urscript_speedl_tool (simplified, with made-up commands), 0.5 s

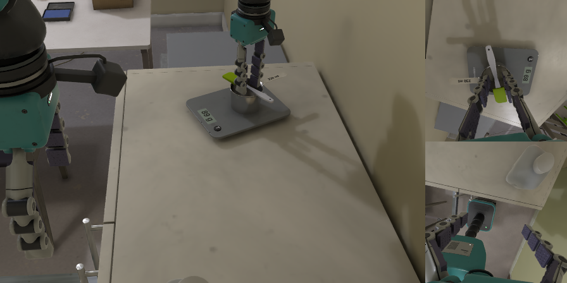R -167 380 342, 0 100 0, 9 0 -100, 116. L 83 579 884, 0 100 0, -74 0 -68, 30. Camera 668, 0 65 76, 100 -1 0

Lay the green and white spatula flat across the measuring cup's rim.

right: speedl(in_tool([0.001, 0.000, 0.000, 0.00, 0.00, 0.00]), a=5)
right: rq_move(0)
left: speedl(in_tool([-0.015, 0.031, -0.111, -0.01, 0.00, -0.03]), a=5)
left: rq_move(101)
